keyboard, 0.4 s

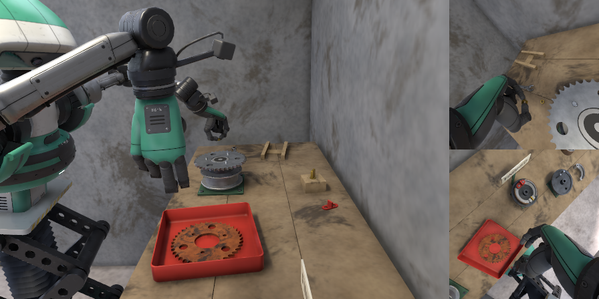R -92 190 486, -6 76 64, 6 65 -76, 39, tips 16 19 124, 24 74 125, 6 73 125, -10 40 66, -22 39 60. L -44 318 1043, 1 100 -1, -70 0 -71, 2, tips 17 -34 106, 19 -58 108, 6 -44 64, -10 -42 58, -22 -41 52. Base. Camera 1249, -2 32 95, 100 7 0

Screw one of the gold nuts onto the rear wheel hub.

R> x1 L> d9 r1 s97 q43 x2
